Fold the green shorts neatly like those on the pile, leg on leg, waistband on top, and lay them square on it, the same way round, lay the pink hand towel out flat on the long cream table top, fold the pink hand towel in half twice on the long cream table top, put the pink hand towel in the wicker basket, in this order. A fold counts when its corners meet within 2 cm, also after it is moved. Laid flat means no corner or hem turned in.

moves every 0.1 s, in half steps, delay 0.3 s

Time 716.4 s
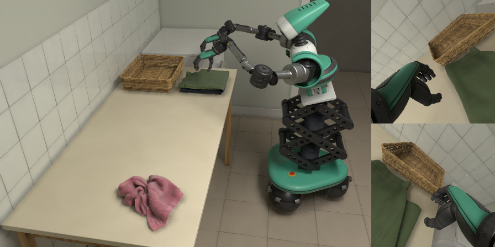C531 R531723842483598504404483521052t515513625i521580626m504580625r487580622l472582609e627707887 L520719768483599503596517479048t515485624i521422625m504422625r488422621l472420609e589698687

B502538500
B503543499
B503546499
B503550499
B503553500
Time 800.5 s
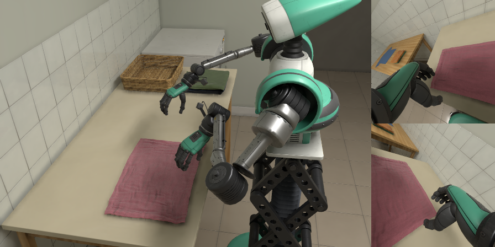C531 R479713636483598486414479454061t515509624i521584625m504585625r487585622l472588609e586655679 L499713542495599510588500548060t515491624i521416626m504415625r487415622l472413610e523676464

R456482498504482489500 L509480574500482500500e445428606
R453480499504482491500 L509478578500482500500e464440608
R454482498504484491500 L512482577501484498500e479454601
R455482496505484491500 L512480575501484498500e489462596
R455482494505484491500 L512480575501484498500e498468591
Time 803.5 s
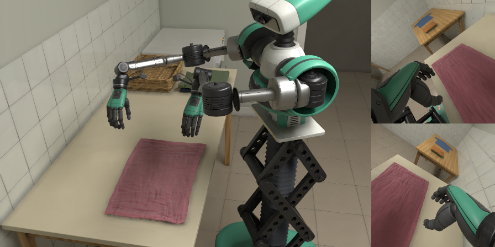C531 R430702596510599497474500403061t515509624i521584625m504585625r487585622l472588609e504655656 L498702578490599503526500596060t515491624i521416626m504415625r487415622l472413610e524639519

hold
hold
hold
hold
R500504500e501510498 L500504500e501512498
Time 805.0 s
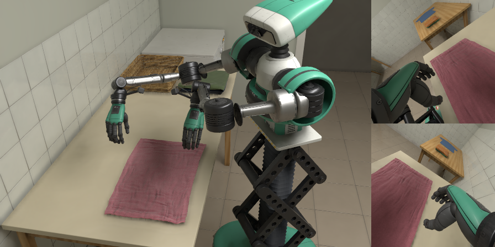C531 R429717591511599497479500402061t515509624i521584625m504585625r487585622l472588609e501676652 L498716576490599503522500598060t515491624i521416626m504415625r487415622l472413610e524654519

R500538500e499558497 L500538500500500500500e490536498
R502530501e497556497 L502532501e489534500
R502518501e496552499 L502520501e490528498
R500504500e499530497
Re500510496 L500498500
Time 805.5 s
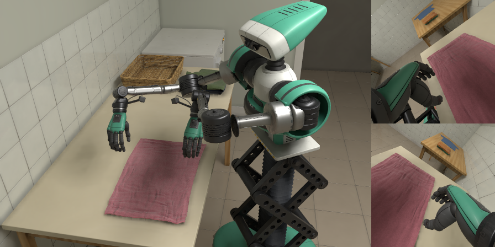C531 R429728591511599497479500402061t515509624i521584625m504585625r487585622l472588609e501692652 L498727576490599503522499598060t515491624i521416626m504415625r487415622l472413610e522664518

L500496500499500502500
R504502500
hold
R500504500 L500504500
R498510499 L501508498
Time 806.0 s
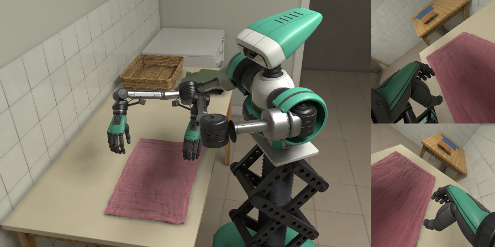C531 R429729591511599497479500402061t515509624i521584625m504585625r487585622l472588609e500699651 L498729576490599503522500598060t515491624i521416626m504415625r487415622l472413610e520668518

R499516497 L501516498
R501524496 L499524497e502524501
R501532496499500502500 L500532496e503532497
R500540496 L500540494501498498500
R498546493 L498548493
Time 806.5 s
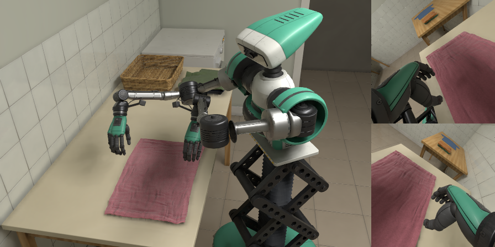C531 R429731591511599497479500402061t515509624i521584625m504585625r487585622l472588609e500699651 L498731576490599503522500598060t515491624i521416626m504415625r487415622l472413610e520668518

R499548491502500501500 L498550493499500497500
R498550493 L498548495
R498548493501500503500 L500548496
R500546494 L500548494e506534500
R500540494 L500542494e508536496
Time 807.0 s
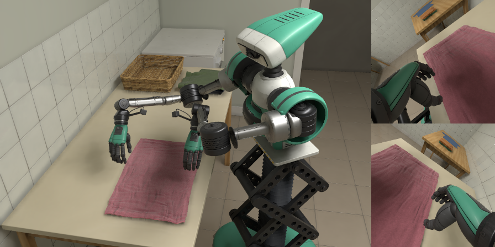C531 R429742590510599498479500402061t515509624i521584625m504585625r487585622l472588609e502702649 L498742575491600502521500598060t515491624i521416626m504415625r487415622l472413610e521676518

R500534496 L500534496500498500500e507528498
R499524497 L500524496
R501516498 L501516498
R501508498 L500508500
hold
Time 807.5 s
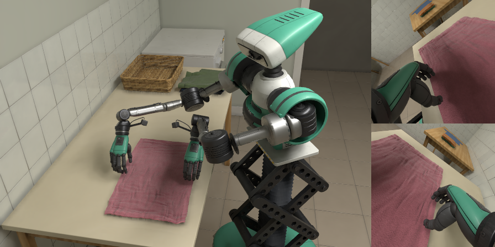C531 R428754588509600498479500402061t515509624i521584625m504585625r487585622l472588609e503705646 L497754573491600502521500598060t515491624i521416626m504415625r487415622l472413610e523684518

hold
R500500500 L501500498
R500502496 L500502496
R498504493 L498504493
R500506496 L500506496
R501506498 L501506498
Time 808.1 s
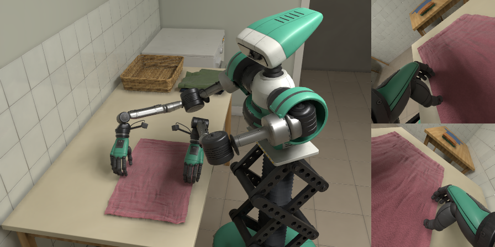C531 R428756588509600498479500402061t515509624i521584625m504585625r487585622l472588609e503705645 L497756573491600502521500598060t515491624i521416626m504415625r487415622l472413610e523685518

R503506499 L500504500
R503506499 L500504500
R503506499 L500506500
R502506501 L500506500
R502506501 L498506499
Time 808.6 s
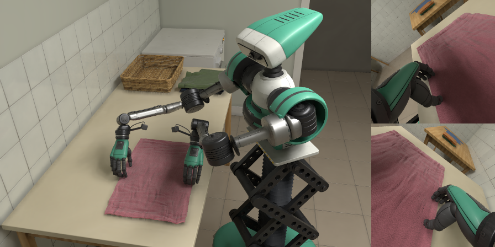C531 R428758587509600498479500402061t515509624i521584625m504584625r487585622l472588609e503706644 L497757572491600502521500598060t515491624i521416626m504415625r487415622l472413610e523685517

L498506499
R502508501
hold
Rt500501501i500501500m501501501 L500506500
hold
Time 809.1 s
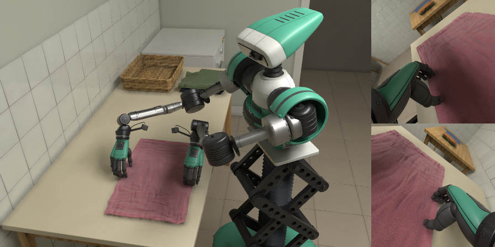C531 R428758587508600498479499402060t515509624i521584625m504584625r487585622l472588609e503706644 L497758572491600502521500598060t515491624i521416626m504416625r487415622l472413610e523686518

Li500499499
hold
Lm499500501
Rt500503499i500497500m500499500r500495500l500495500 Lt500499500i499499500
Rt500509499i500494500m500497500r500494500l500493500 Li500500501
Rt501515499i500491500m500495500r500494500 L500504500501500498500
Rt501511499m500494500r500495500l500496500
Rt500505499i500495499m500494500r500494500l500495500
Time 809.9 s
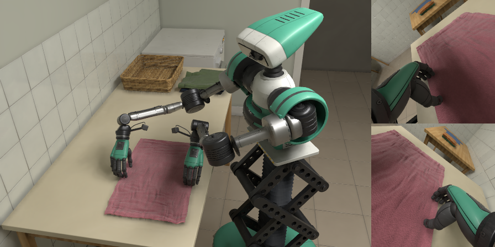C531 R428758587508600498479499402058t515510625i521583625m504584625r487583622l472584610e503706644 L497759572491600502521500598061t515491624i521415625m504416625r487415622l472413610e523686518

Ri500496500m500495500r500493500l500493500
Rt499498500r500494500
Rt500500501m500497500l500496500 Lt500497500i500501499m500501500r500501500
R499508502t501513498i500492499m500494500r500498500 Lt500494500i500504500m500505500r500505500l500504500
Rt502528492i500484496m500490498r500498500l500498500 L500506500i500505500
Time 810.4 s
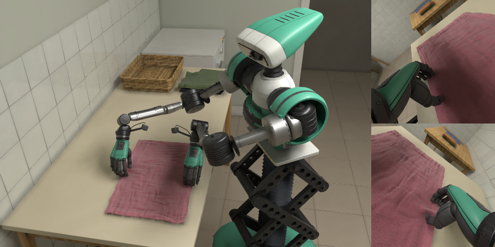C531 R428758586508600498479499402040t516521623i521575625m504577624r487573622l472575610e503706644 L497758572492600501521500598061t515491624i521416626m504416625r487415622l472413610e523686518

Rt503537485i499478493m500487497r500497500l500497500 Lt500495500i500505500m500505500r500505500
Rt503529487i499481494m500488498r500495500l500495500 Lt500496500i500505500m500505500r500505500l500503499
Rt502519492i499485496m500491500r500494500l500494500 Lt500496500i500505500r500505500l500503500
R502506501t502519491i500484495m500492499r500494500l501494500 Lt500496500i500505500m500504500r500505500l500504500
Rt503521489i500482494m500491498r500494500l501494500 Lt500496500i500505500m500504501r500506500l500505500
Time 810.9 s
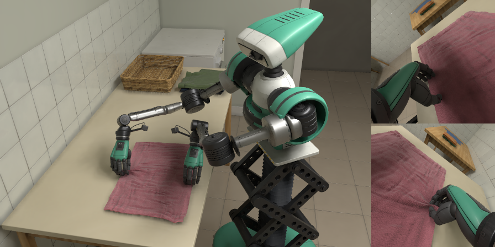C531 R428759586508600498479500402005t517543618i520562622m504565622r487568622l472570610e503706644 L497759572492600502521500598051t515486624i521421625m504420625r488420622l472417610e523686518

Rt503523488i500481493m500490497r500495500l500495500 Lt500496500i500505500m500504501r500506500
Rm500490498r500496500l500496500 Lt500496500i500505500m500504501r500506500l500504500
Ri499480493r500497500 Lt500495500i500505500m500505500r500506500l500505500
Rt503524487i499479492m501490497r500497500l500497500 Li500505500m500505500r500506500l500505500
Rt503525487i499479492m501489497 Lt500495500i500505500m500505500r500506500l500505500
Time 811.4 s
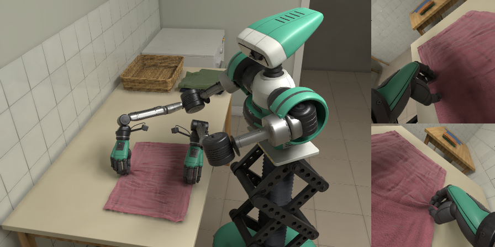C531 R428758586508600498479499402003t517544619i521561624m504561623r487559622l472561610e503706644 L497759572492600502521500598041t515483624i521427625m504426625r488429622l472424609e523686518

Rt503526486i499478491r500498500l500497500 Lt500495500i500506500m500504500r500506500l500505500
Rm500489496r500498500 Lt500495500i500506500m500504501r500506500l500505500
R500510504t503527485i500477491m500488496 Lt500494500i500506500m500504501r500506500l501506500
Rr500498500l500499500 Lt500494500i500506500m500504501r500506500l501506500
R499510504t504528485 Lt500494500i500506500m500505501r500506500l500505500
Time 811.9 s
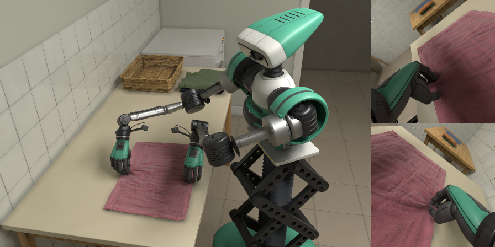C531 R428758586508600497479499402002t516543620i519560625m505560624r487556622l472557610e503706644 L497759572492600502521500598029t515478625i521435626m504433625r488439622l472432609e523686518

R499510504t505529484i502477490m501488495r500498500l500498500 Lt500494499i500507499m500505500r500506499l500505500
Rt505530484 Lt500493499i500507499m500505500r500506499l500505500
R500508504i500476490 Li500507500m500505500r500506500l500505500
Ri495477490m500488495 L500504500t500495500i500507499m500504500l500505500
Rt501530483m500487495r500499500l500499500 Lt500499500i499509498m500504500r500503500l500506500
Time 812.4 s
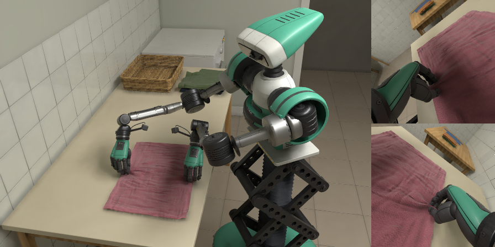C531 R428758586508600498479499402001t518543621i522559625m504559625r487553622l472555610e503706644 L497758572492600502521500598015t515471625i521442626m504440625r487448622l472440609e523686518

Ri496475489r500498500l500498500 Li499503499m500505500l500506500
Rt502531482 Ll500505500
Rm501487494 L499506502m500505500
Ri499474489 Lm500505500
Rt503532482 Lm500506500
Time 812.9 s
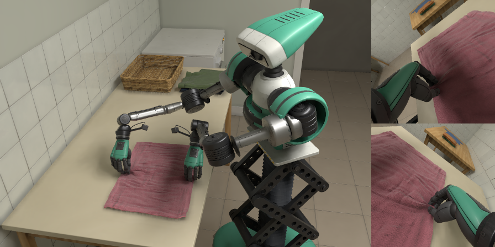C531 R428758586508600498479499402000t518543621i521559626m503557625r487551622l472553610e503706644 L497758572492600502520500598011t515471625i521446627m504446626r487453622l472449610e523686518

Rr500499500l500499500 Lt501490498i500506498m500502499
R499508504 Lt503474492i499515494m500505496
Rm502487494 L499506502t505460483i498523490m501509494
Rt504533481i499473488 Lt507457478i497526487m501512493
Lt507460479i497524488
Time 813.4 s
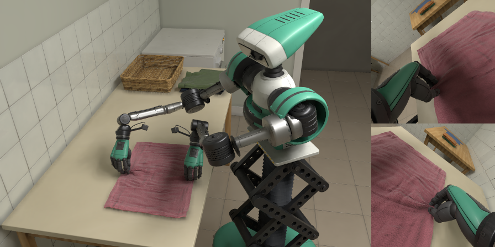C531 R429758586508600498479499402000t517543622i520559626m503557625r487550622l472552610e503706644 L497758572492600502521500598008t514471625i521446626m504449626r487453622l472451609e523686518

Rm502486494r500499500l500499500 Li497524488
Lt506460479
Li497525488m498514493
Rt502534480
Lt507459478i497525487m500515493
R501508503 Lt507458478i497525487
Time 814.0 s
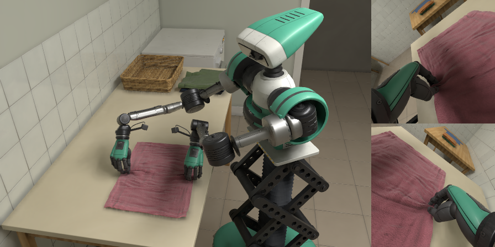C531 R428757586508600498479499402000t519542622i523558627m503556626r487549622l472551610e503706644 L497758572492600502521500598002t514465624i522449626m508448626r487453622l472451609e523686518

hold
Rm502486493 L500506500m503514493
hold
hold
hold
hold
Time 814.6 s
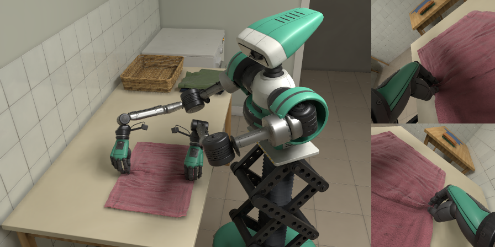C531 R428757586508600498479499402000t519542622i523558627m504556626r487549622l472551610e503706644 L497758572492600502521500598001t514465624i522449626m504449626r487453622l472451609e523686518

hold
L498504499
hold
hold
L500506500
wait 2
R501502503 L498498499
R501492503 L500486500
R501478503 L500472500
R500462500 L499460502
R500448500 L500450500
R501442503502498501500 L500440500e494468493
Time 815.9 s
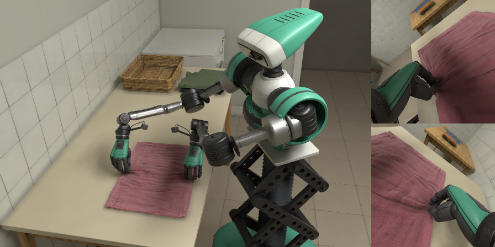C531 R428757587509600498479500402000t519542622i523558627m505556626r487549622l472551610e503706644 L497757572492600502521500598001t515465624i522449626m505449626r487453622l472451609e523686517

R499438502 L500436500e491448496
R500440500 L499436502500502500500e489430500
R500438500 L501438503500502500500e491422501
R500438500 L501438503e495420507
R500438500498500499500 L499436502e500416511
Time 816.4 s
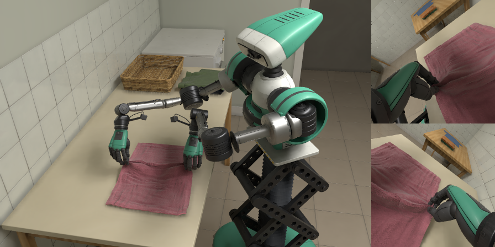C531 R428743587508600499480501402000t519542622i523558627m505556626r487549622l472551610e501703647 L497743572492600502521500598001t515465624i522449626m505449626r487453622l472451609e522678516

R500438500r500499500 L500436500497500501500e505420510
R500438500496500500500 L502438501496500500500e506442507
R500436500 L499436502496500500500e507452509
R497438501496500500500 L497436501e509456505
R497438501496500500500e496482499 L500438500496500500500e509462504
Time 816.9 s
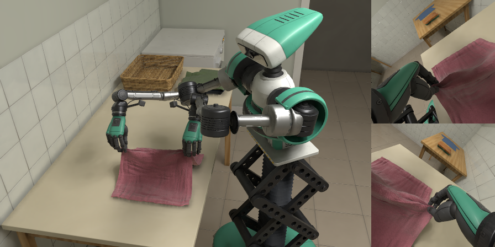C531 R428727587508600498479500402000t519542622i523558627m505556626r487548622l472551610e499698648 L497726572491600501521501598001t515465624i522449626m505449626r487453622l472451609e521656517

R497438501496500500500l500499500e492478499 L500438500
R498438499496500500500e489474500 L499438502496500500500
R496436500496502500500 L496436500495498502500e512462509
R495440502496504500500 L496440500493500502500e516452515
R494448511492512504500 L490448498492510504500e518454509
